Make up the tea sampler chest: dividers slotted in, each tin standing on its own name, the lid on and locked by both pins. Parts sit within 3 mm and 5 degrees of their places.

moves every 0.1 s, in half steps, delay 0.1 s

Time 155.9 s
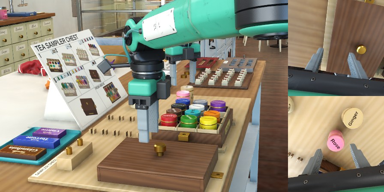C515 R529585608500600500589500546062e601508663 L497579469499600500532501595055e539504389

hold
hold
R503510501
R503522501501502502497
R503536501
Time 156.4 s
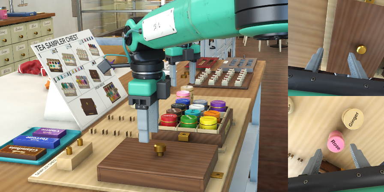C515 R529586608500600500589500546062e601508663 L497579469499600500532501595055e539504389

R503542501
R500536500
R500526500e490508495
R501512502
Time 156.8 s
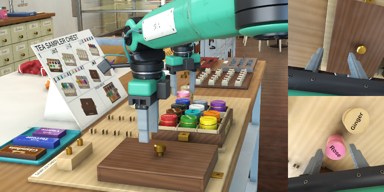C515 R529593608500600500589500545059e600512663 L497579469499600500532501595055e539504389

R503506501
hold
hold
R502498499500500500476
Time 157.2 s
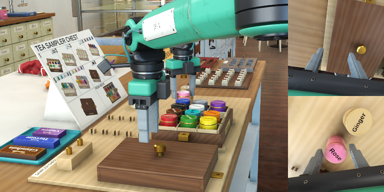C515 R529596608500600500589500545059e599512663 L497579469499600500532501595055e539504389

hold
hold
hold
hold
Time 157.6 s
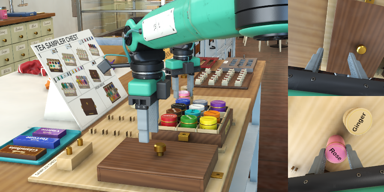C515 R529596608500600500589500545043e599512663 L497579469499600500532501595055e539504389

hold
R503482501
R503460501
R502426499
R505404492
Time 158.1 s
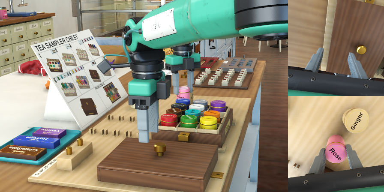C515 R529591608500600500589500545043e600511663 L497579470499600500532501595055e539504389

R512404466e500454493
R522422437e484454482
R528454409
R533482394
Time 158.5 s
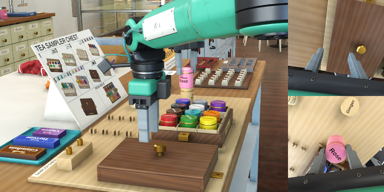C515 R532574599499600500589500545043e600502662 L497579469499600500532501595055e539504389

R536498388
R536500388
R537498390
R537500390e437486440
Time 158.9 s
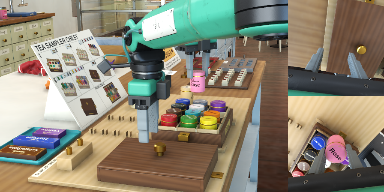C515 R539573576500600501589500545043e590499654 L497579469499600500532501595055e539504389

R536502392e436488436
R533504402500498500500e440490434
R525510427
R515514455
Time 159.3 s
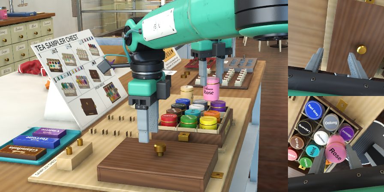C515 R546574555500600501589500546043e577496641 L497579469499600500532501595055e539504389

R509514480
R504508495
R503504501
hold
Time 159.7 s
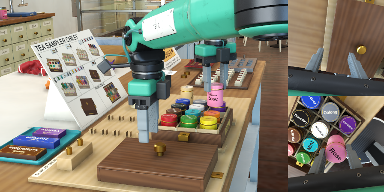C515 R547577551500600501589500546043e573497636 L497579469499600500532501595055e539504389

hold
hold
R503514501
R504532502
R502556503
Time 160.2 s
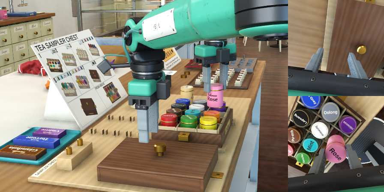C515 R547578551500600501589500546043e572498636 L497579469499600500532501595055e539504389

R501568502
R503560501
R503540501
R503522501
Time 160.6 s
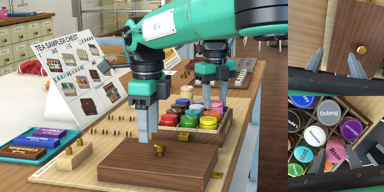C515 R547590551500600501589500546043e570505636 L497579469499600500532501595055e539504389

R504510502
hold
R501500502498500501512
hold
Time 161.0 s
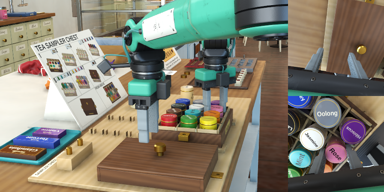C515 R547593551500600501589500546043e570507635 L497579469499600500532501595055e539504389

hold
hold
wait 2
R503482501 L508500516
R505462504e508476505 L515504535
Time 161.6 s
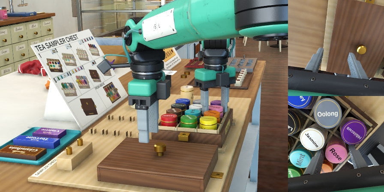C515 R547594551500600500589500546055e570508636 L497579469499600500532501595055e539504389

R510442524e525460522 L525510562
R519432549 L530516578
R528444579 L526516571
R535462598 L519514549
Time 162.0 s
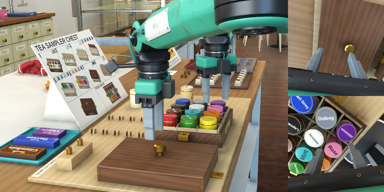C515 R548583555499600500589501546055e575501641 L501582480499600499532501595055e533502397

R539472608 L513510528502500499500
R540472605e604494576 L507506512
R539472608e611496568 L504502502
R540472609e616504562
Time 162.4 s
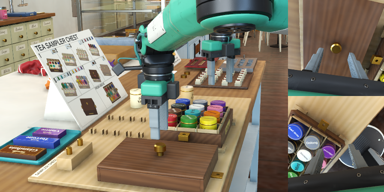C515 R555576576499600499589501546055e595499658 L503584488499600500532501595055e529503402

R539472608e619512555
R539472608e620516545
R539474608e623518539
R539472608
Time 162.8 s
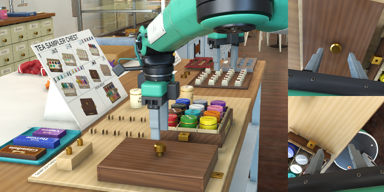C515 R563571599499600499589501546055e621500671 L503585488499600500533500595055e529503402

R539472608
R538472610
R537472609
R537472609
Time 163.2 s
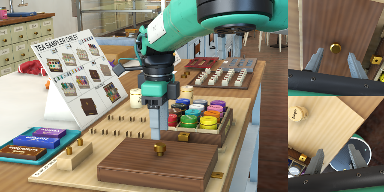C515 R571565621499600499589501546055e647507676 L503584488499600500533500595055e529503402

R538472606
R538472606
R537472604
R533474595
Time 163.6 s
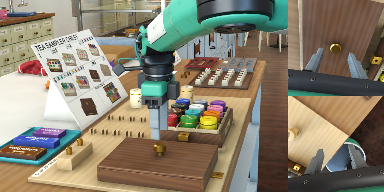C515 R578560643499600499589501546055e666515675 L503584488499600500533500595055e529503402

R524480572
R515486547
R509492525
R505496511
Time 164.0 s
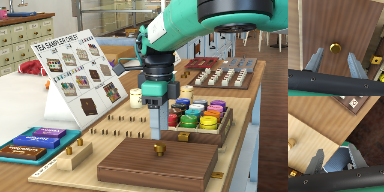C515 R583556659499600499589501546055e674519674 L503584488499600500532500595055e529503402

R502496503
hold
hold
hold
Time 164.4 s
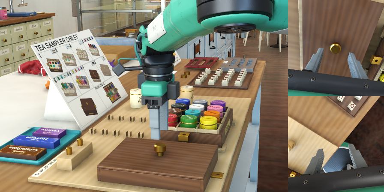C515 R584555661499600500589501546055e675519673 L503584488499600500533500595055e529503402

hold
hold
R501498497 L501500497
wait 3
L501510497500498500496
L501522497500498500491e493502511
R501498497 L502536499
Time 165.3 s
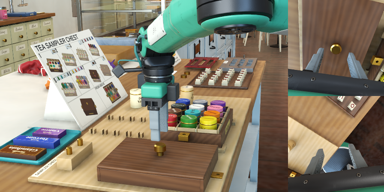C515 R584555661499600500589500546055e675519673 L503586487499600500532501595046e529503402

L500542500
L502538499
L501524497
L501514497
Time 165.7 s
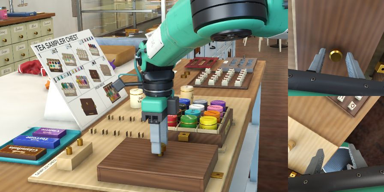C515 R584555660500600500589500546055e675519673 L503594488499600499532501595046e527506404

L502506499
L502502499
hold
L502500499500500500472
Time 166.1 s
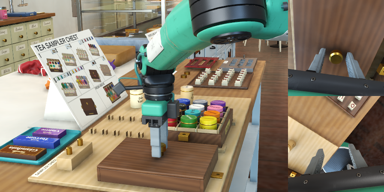C515 R584555660499600500589500546055e675519673 L503596487499600500532501595046e527507404

L502498499
hold
hold
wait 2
L502482499
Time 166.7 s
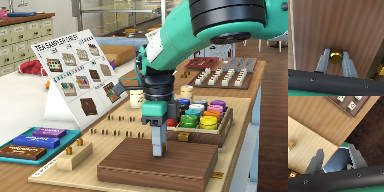C515 R584555660499600500589500546055e675519673 L503596488499600500532501595028e527507404

L502460499
L502428499
L500404500e515458490
L506406510500506500500
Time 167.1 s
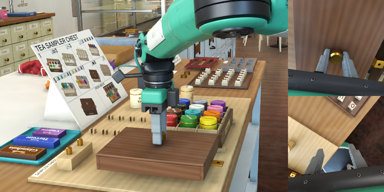C515 R584555660500600500589500546055e675519673 L503586487500600500532501595028e528504402

L513424525500512500500
L519454538500522500500
L520476547500532500500
L524490549500538500500
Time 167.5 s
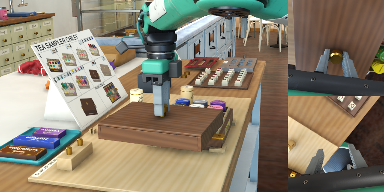C515 R584555660499600500589500546055e675519673 L506573493499600500542501591028e528497404

L526494550500540500500
L525496548500538500500e478490547
L525498548500538500500e478488552
L524498549501538502500
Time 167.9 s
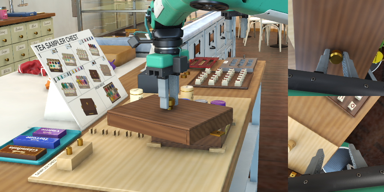C515 R584555660500600500589500546055e675519673 L510572504500600499566501575028e524496414

L525496551501540502500
L526496550500538500500
L525496548500538500500
L525498551502538499500
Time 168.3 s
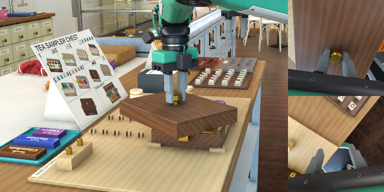C515 R584555660499600500589500546055e675519673 L515572515499600499585501553028e519495424

L524498549502538499500e485496552
L525496548500538500500
L524494549500540500500
L525496548500538500500
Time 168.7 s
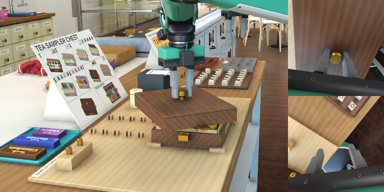C515 R584555661499600500589500546055e675519673 L520572526499600499596501527028e516494435

L525498548502538499500
L525498548503538501500
L524496549501538502500e494500558
L524496549500538500500e496498561
